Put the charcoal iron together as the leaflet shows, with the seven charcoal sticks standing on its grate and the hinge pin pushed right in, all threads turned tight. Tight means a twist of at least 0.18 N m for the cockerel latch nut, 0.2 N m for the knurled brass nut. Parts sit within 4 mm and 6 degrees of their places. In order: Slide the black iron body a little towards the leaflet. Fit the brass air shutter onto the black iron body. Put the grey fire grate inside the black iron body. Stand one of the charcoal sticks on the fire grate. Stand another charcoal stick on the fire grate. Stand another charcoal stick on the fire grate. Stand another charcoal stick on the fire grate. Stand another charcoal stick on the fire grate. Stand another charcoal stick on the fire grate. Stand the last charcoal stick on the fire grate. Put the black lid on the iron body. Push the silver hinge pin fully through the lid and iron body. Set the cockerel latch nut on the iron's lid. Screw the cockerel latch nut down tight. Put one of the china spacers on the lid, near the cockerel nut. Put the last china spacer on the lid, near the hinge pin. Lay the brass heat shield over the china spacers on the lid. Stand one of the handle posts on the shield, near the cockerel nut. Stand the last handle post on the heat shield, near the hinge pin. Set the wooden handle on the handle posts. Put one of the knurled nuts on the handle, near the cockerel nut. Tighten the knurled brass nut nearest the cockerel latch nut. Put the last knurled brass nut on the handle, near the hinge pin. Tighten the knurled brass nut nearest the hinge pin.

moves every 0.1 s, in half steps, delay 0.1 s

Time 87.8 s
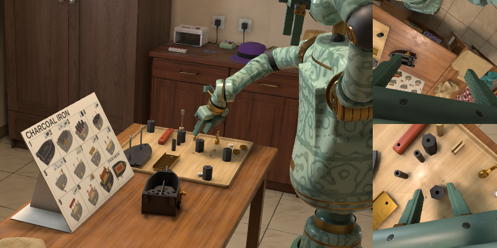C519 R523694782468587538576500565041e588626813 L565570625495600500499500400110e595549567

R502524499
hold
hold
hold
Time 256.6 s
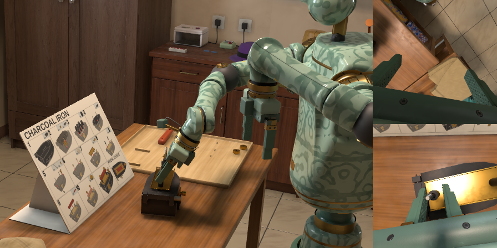C519 R491684661452587505510500600027e536624727 L547629591500600500528500404110e599594544

R500432500
R499400503500502500500
R500400529499510498500
R503428572497524493500
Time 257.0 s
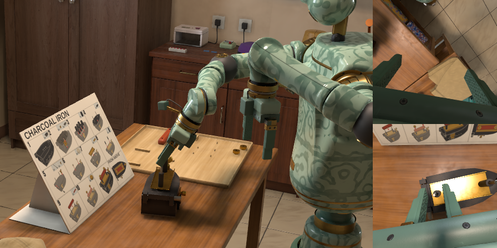C519 R491668661452587505511500599027e534617729 L547629591500600500528500404110e599594544

R504468609497536488512
R503502627497540488500
R503524632496542487500
R504530633496544487500
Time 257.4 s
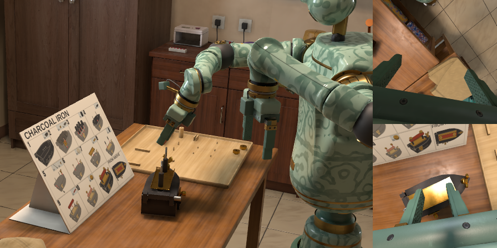C519 R491664684460591513535502594039e533610744 L547629591500600500528500404110e599594544

R504530633496546487500
R504530633494544487500
R506530632492544488500
R506530632492544488500
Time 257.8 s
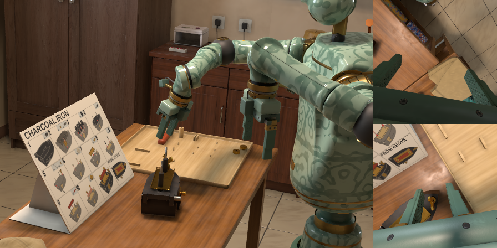C519 R492670712474594520563501578039e536611765 L547629591500600500528500404110e599594544

R504528629493544490500
R503528627491544491500
R503528627489542492500
R503528627490542494500
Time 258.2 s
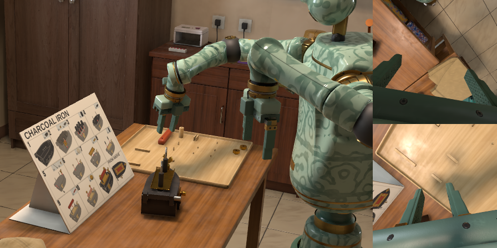C519 R492676739487597519585501553039e544613783 L547629591500600500528500404110e599594544

R503526627488542494500
R502526625488542494500
R502526625489542496500
R501528623488544499500
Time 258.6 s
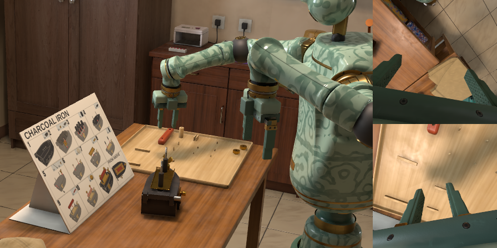C519 R493682766497599514597500524039e555615796 L547628591500600500528500404110e599594544

R501526626487544500500
R499526627487542500500e526502521
R500530620489540501500
R500536611492538502500
